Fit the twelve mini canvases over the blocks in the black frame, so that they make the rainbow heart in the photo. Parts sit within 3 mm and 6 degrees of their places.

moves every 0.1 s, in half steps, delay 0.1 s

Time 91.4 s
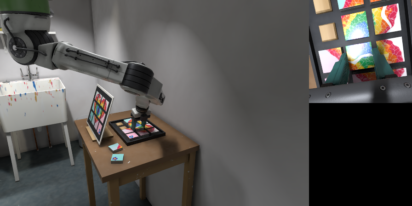C519 R477625508482594530586500551049e485536415

R500508500
R500502500502500501500
hold
hold
R500500500500500500510
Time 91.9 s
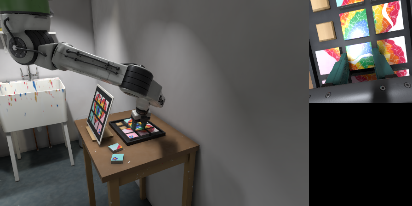C519 R477627508481593531586500551049e485537414

R500500500500500500503
R500494500
R500472500
R496450493
R481456459505496504500
R462476420512494508512
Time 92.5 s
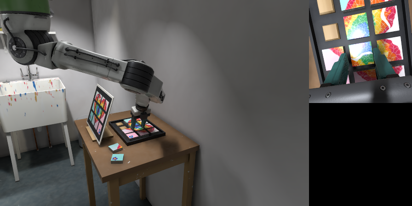C519 R476620504480593532585500552052e485533409

R453484398517494511500
R454484396517492511500
R455490399516490511500
R455500399514492510500
R453512406508492507500
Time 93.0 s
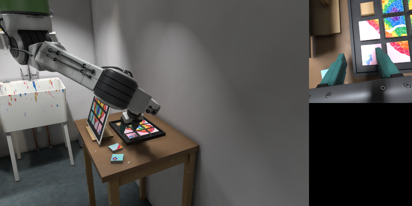C519 R464617477470585543582500558064e470536376

R450520416503492505500e435518426
R454522430499494502500e450506445
R463520443496496499500e466494461
R479512466497496497500
hold
